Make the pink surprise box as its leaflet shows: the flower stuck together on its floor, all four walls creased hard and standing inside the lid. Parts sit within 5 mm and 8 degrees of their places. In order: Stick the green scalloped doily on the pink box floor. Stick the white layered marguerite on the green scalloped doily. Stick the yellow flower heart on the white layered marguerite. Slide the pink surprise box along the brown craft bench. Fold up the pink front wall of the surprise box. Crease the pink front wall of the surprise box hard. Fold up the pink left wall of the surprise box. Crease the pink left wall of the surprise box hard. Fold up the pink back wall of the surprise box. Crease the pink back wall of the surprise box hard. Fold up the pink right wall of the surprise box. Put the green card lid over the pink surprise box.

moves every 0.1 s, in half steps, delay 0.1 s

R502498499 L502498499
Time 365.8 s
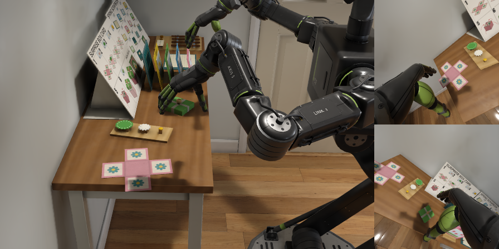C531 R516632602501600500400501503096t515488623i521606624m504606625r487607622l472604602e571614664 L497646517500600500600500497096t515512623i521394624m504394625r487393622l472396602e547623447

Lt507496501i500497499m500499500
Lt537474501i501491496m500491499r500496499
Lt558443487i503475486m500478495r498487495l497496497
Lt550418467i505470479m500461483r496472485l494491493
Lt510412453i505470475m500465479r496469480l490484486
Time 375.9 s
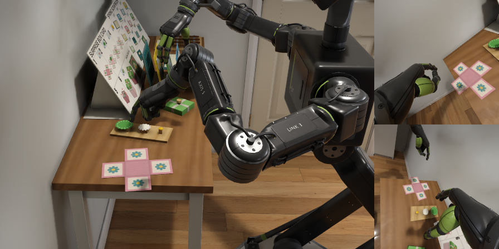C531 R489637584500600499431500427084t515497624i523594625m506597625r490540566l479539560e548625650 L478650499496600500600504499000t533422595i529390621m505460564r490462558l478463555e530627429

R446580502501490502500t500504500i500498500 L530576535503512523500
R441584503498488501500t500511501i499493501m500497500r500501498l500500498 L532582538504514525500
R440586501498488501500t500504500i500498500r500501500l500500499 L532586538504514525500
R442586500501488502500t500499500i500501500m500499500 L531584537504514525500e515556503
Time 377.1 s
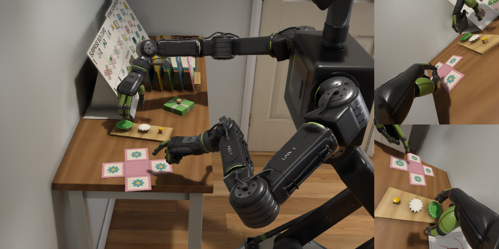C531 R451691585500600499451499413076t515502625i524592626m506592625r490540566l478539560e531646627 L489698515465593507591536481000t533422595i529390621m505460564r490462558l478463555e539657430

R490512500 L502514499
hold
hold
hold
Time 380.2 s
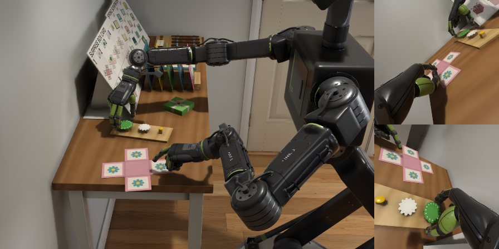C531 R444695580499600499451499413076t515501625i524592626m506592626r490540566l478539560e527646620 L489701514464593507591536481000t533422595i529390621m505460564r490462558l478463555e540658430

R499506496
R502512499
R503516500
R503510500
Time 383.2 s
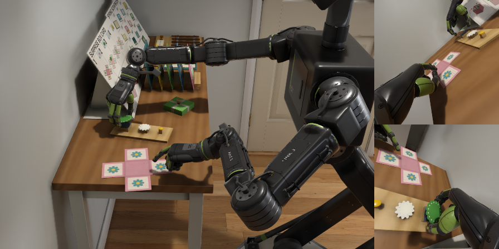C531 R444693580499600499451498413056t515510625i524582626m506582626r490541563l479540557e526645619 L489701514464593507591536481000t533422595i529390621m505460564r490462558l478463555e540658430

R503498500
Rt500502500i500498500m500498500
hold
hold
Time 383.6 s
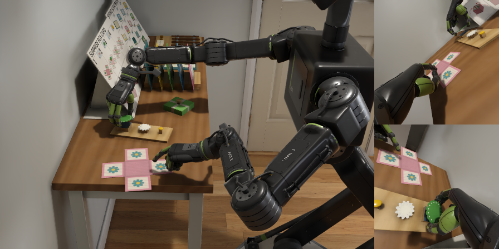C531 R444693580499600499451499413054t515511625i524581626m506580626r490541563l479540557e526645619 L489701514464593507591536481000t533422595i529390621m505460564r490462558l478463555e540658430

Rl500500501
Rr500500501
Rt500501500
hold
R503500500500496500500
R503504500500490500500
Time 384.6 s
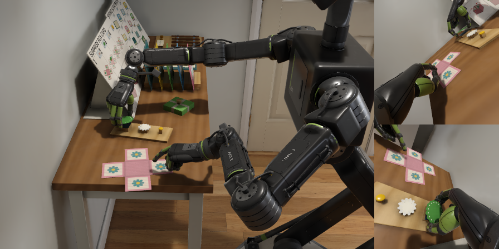C531 R444695580499600498462498408054t515511625i524581626m506580626r490541565l479539559e524645615 L489701514464593507591536481000t533422595i529390621m505460564r490462558l478463555e540658430

R503508500
R504508499
R504510499
R503510500
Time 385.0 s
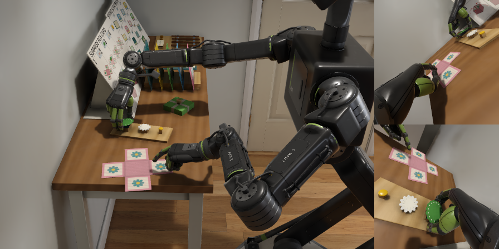C531 R444697580500600498464498407054t515511625i524581626m506580626r490541565l479539559e524646614 L489701514464593507591536481000t533422595i529390621m505460564r490462558l478463555e540658430

R502506499
hold
Rt500501500i500499500
Rt500499500i500501500m500501500
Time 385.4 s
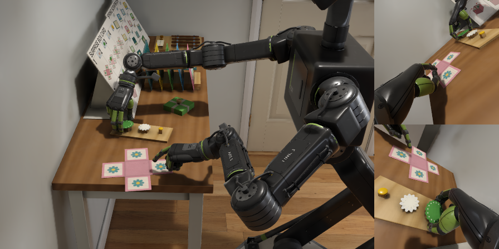C531 R444698580500600498464498407054t515511625i524581626m506580626r490541565l479539559e524646613 L489701514464593507591536481000t533422595i529390621m505460564r490462558l478463555e540658430

Rt500496500i500504500m500504500
Rt500494500i500506500m500506500
Rt500491500i500509500m500511500
Rt500494500r500500501l500500501
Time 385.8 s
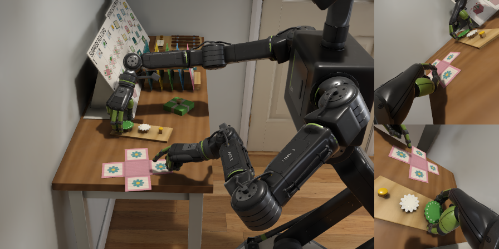C531 R444698580500600498463498407063t515507625i524586626m506584626r490541565l479539559e524646613 L489701514464593507591536481000t533422595i529390621m505460564r490462558l478463555e540658430

hold
hold
R503496500
R503494500
R503492500
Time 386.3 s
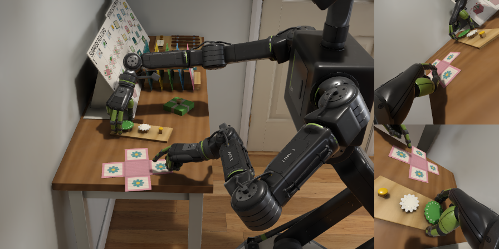C531 R444698580500600498463498407074t515502625i524591626m506591626r490541566l479539560e524646614 L489701514464593507591536481000t533422595i529390621m505460564r490462558l478463555e540658430

R502490499
hold
hold
hold
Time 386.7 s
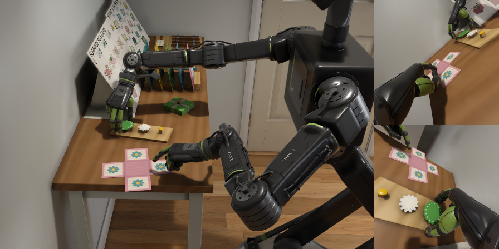C531 R444697580500600498463498407074t515502625i524591626m506592626r490541566l479539560e524646614 L489701514464593507591536481000t533422595i529390621m505460564r490462558l478463555e540658430

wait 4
R507498499
R509498498
hold
hold
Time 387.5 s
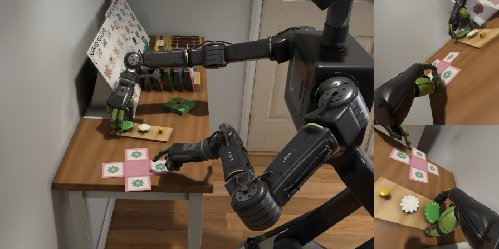C531 R445697580499600499463498407074t515502625i524591626m506592626r490541566l479539560e524646615 L489701514464593507591536481000t533422595i529390621m505460564r490462558l478463555e540658430

Rt500505500i500496500m500495500
Rt500510500i500491500
Rt500504500i500496500
Rt500503500i500497500m500495500
Rt500499500i500501500m500500499
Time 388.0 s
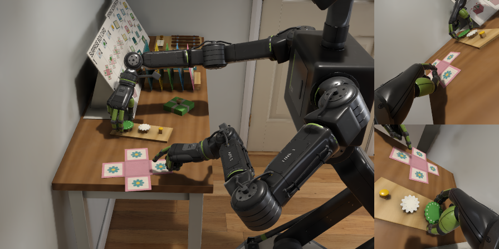C531 R445697580500600498463498407061t515509625i524585626m506585626r490541566l479539560e524646615 L489701514464593507591536481000t533422595i529390621m505460564r490462558l478463555e540658430

Rt500501500i500499500m500500499r500500499l500500499
Rt500503500i500497500m500497500r500499500l501500500
Rt500501500i499500500m500498500l500500499
Rm500498500r500500499
Rt500501500i500499500m500499500l500500498
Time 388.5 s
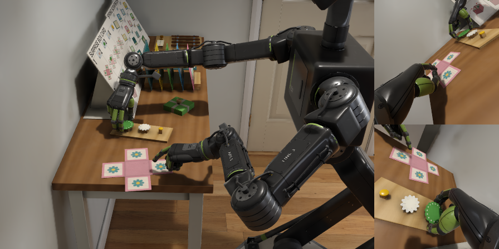C531 R445697580500600498463498407060t515509625i523585626m506584625r490540565l479539559e524646615 L489701514464593507591536481000t533422595i529390621m505460564r490462558l478463555e540658430

Rr500501498
hold
hold
R504492499l500501500
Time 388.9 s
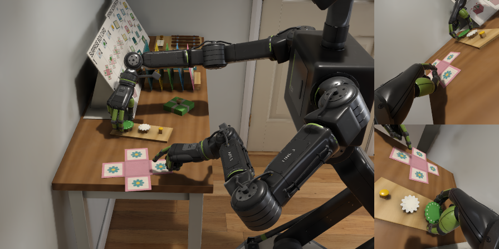C531 R445697580500600498463498407059t515509625i524584626m506583625r490541564l479539557e524646615 L489701514464593507591536481000t533422595i529390621m505460564r490462558l478463555e540658430

R504488499
R503486500
R501482502
R500478500
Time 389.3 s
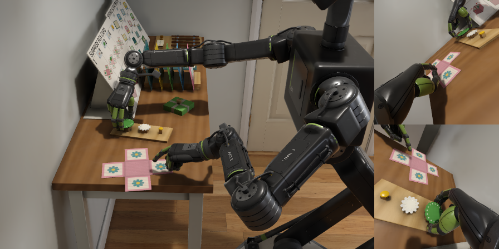C531 R445695580500600498463498407059t515509625i524584626m506583625r490541564l478540557e524646615 L489701514464593507591536481000t533422595i529390621m505460564r490462558l478463555e540658430

R502478499
R504486499
R503492500
hold
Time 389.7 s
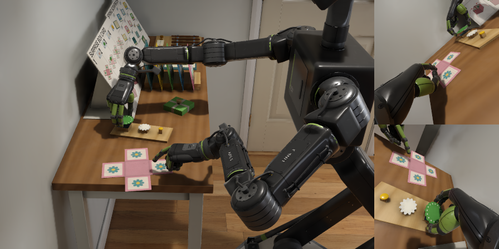C531 R445692580500600499463499407059t515509625i524584626m506583625r490541564l478540557e524645616 L489701514464593507591536481000t533422595i529390621m505460564r490462558l478463555e540658430

hold
hold
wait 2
R508498484501498502500
R514500466501496502500e498500501
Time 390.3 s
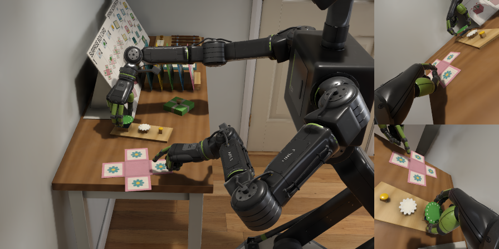C531 R446692577499600499465499407059t515509625i524584626m506583625r490541564l478540557e524645616 L489701514464593507591536481000t533422595i529390621m505460564r490462558l478463555e540658430

R523500442500492500500
R528498422500490500500
R533502406500488500500t501502500
R532502401498488501500
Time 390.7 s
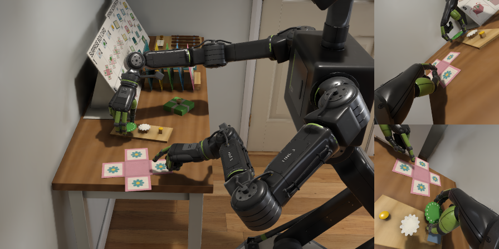C531 R452693560499600499472499404059t515510625i524584626m506583625r490541564l478540557e524646614 L489701514464593507591536481000t533422595i529390621m505460564r490462558l478463555e540658430

R534500400498486501500i499499500
R535502402500486500500
R535502402499488498500t500501500e487502457
R533504403499488498500
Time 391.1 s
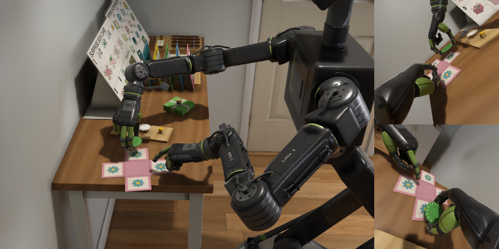C531 R458695539500600499481499402059t516510625i523584626m506583625r490541564l478540557e522649606 L489701514464593507591536482000t533422595i529390621m505460564r490462558l478463555e540658430

R529508417498490501500
R525516435498494501500t499502500
R520518454
R514516469
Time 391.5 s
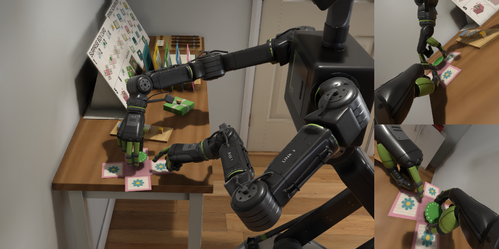C531 R462698527500600499485499401059t515510625i523584626m506583625r490541564l478540557e521651598 L489701514464593507591536482000t533422595i529390621m505460564r490462558l478463555e540658430

R506510485t500501500m500499500
hold
hold
hold
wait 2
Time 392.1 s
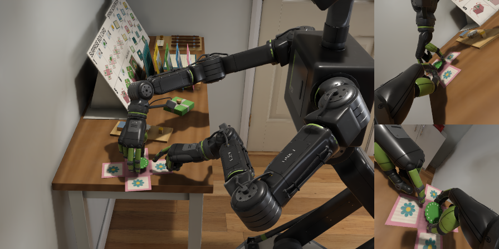C531 R463699525500600498485498401059t515510625i524584626m506583625r490541564l478540557e521651597 L489701514464593507591536482000t533422595i529390621m505460564r490462558l478463555e540658430

hold
Ri501499500
hold
R502498503
hold
Ri499499500
Rt500502500
hold
R501498502
R498504501
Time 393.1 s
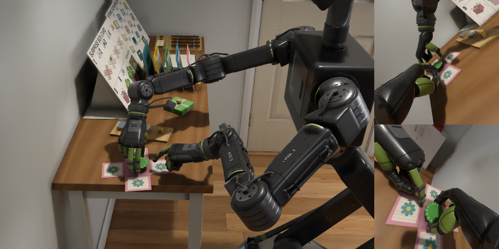C531 R463699525500600498485498401059t515510625i523584626m506583625r490541564l478540557e521652597 L489701514464593507591536482000t533422595i529390621m505460564r490462558l478463555e540658430

R496508501 L498498501
R497510502 L487500503
R500508503 L472502504
R501504502 L454506506
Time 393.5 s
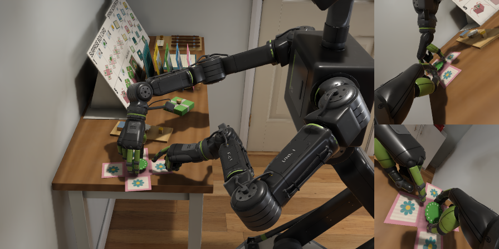C531 R462702525500600498485498401059t515510625i523584626m506583625r490541564l478540557e521652596 L486701514465593507591536482000t533422595i529390621m505460564r490462558l478463555e539658431

R501500502 L442510507
L449516507
L465518507e488498514
L485518504
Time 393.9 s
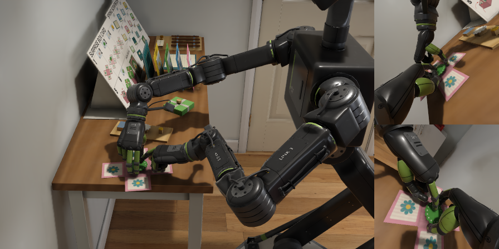C531 R462702525500600498485498401059t515510625i523584626m506583625r490541564l478540557e521652596 L476704516465593507591536481000t533422595i529390621m505460564r490462558l478463555e536658434

L497516502
L503516500
Rm500499500 L503514500
Rm500499500 L501508502
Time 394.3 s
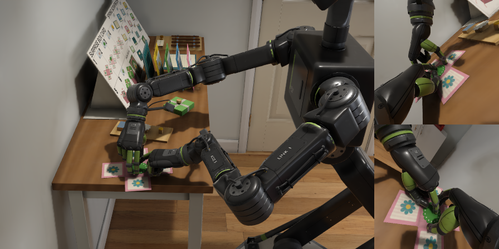C531 R462702525500600499485499401058t515510625i523583626m506582625r490541564l478540557e521652596 L474708516464593507591536482000t533422595i529390621m505460564r490462558l478463555e537659435

hold
R501500502500500500500t500502500i500499500m500499500
Li500502500
Rt500502500
Rm500501500r500500502l500500502
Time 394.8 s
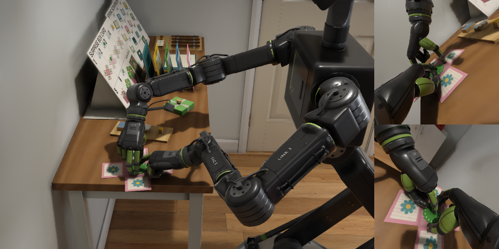C531 R462702525500600499485499401056t515511625i523582626m506582625r490541565l478540558e521652596 L474709516464593507591537482000t533422595i529389620m505460564r490462558l478463555e537660435

Li500502501
Li500503501
Rr500499501l501499501
Rt499502500 Li500503502
Rt499503500 Li500504502
L502502499i500503502
L502504499
Li500503501
L501504502i500502501
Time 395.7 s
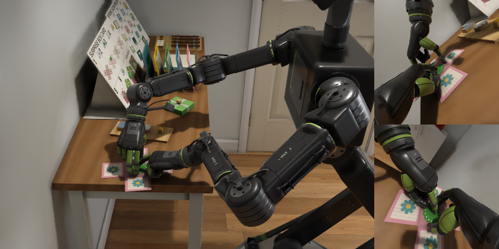C531 R462702525500600499485499401056t515511625i523582626m506582625r490540566l479539560e521652596 L474709516464593507591537482000t533422595i529389621m505460564r490462558l478463555e537660435

Rt500503500 Li500503501
hold
Rt499504500 Li500504501
hold
Rt499504499 Li500504501
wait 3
Rt500504500 Li500504502
hold
Li500505502
R501498502500500500500t500505500 L500498500500500500500
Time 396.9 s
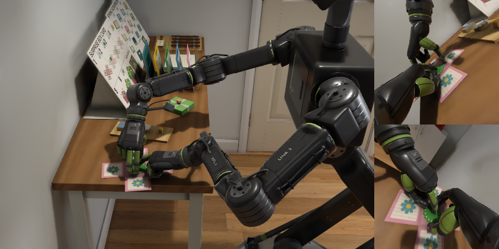C531 R462702526500600499485499401056t515511624i523582626m506582625r490540566l479539560e521652596 L474709516463593507591537482000t533422595i529390621m505460564r490462558l478463555e537660435

hold
L503500500
hold
R503498500t500501501
Rt500500501 L503502500
Rt500499501 L503508500i500503501
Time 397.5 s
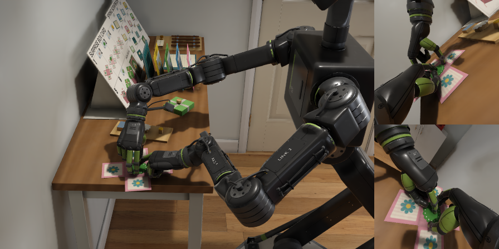C531 R462702525500600499485499401052t515515624i523582626m506582625r490540566l479539560e521652596 L474709516463593508591538482000t533422595i529391622m505460564r490462558l478463555e537660435

Rt500498500 L503510500
Li500503501
Rt501497500
Rt501497500
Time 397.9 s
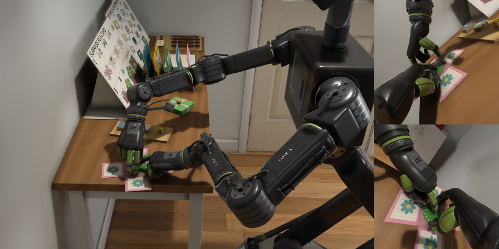C531 R462702525500600499485499401053t515514625i523582626m506582625r490540566l479539560e521652596 L474709516462592508591538482000t533422595i529389621m505460564r490462558l478463555e537661435

Li500505501
Rt501497500
Li500505502
Rt500497500 Li500506502
hold
Li500506502
Li500507503
L503506500
hold
Rt500499500 L503508500
Rt500499499
Li499507502
